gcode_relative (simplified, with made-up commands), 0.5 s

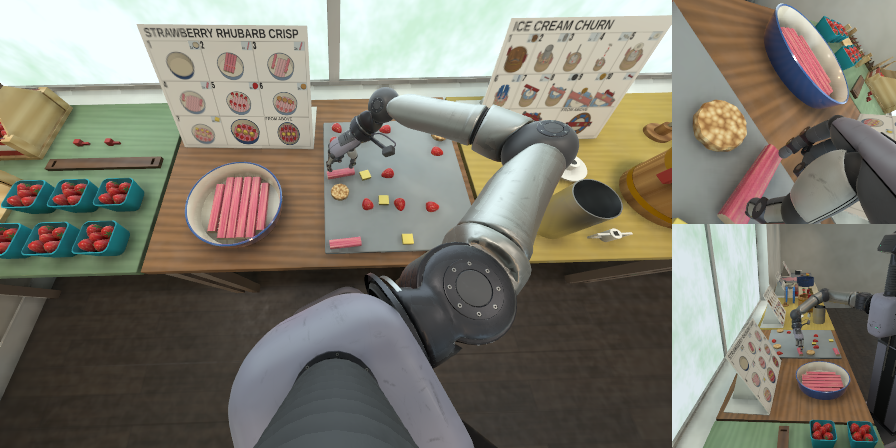R 458 -216 50, 0 0 -100, 24 97 0, 31, tips 13 10 105, 12 70 106, 5 37 62, -8 34 55. Base. Head -26 67. Camera 103 -28 580, 35 -17 -92, -44 -90 0

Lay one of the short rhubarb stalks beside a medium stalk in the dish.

G91 G1 X0.7 Y0.2 Z-18.1 A0.0 B0.0 C0.0 S60.2
M100 (thumb) -0.1 -10.3 -1.0
M100 (index) -0.2 11.2 -1.5
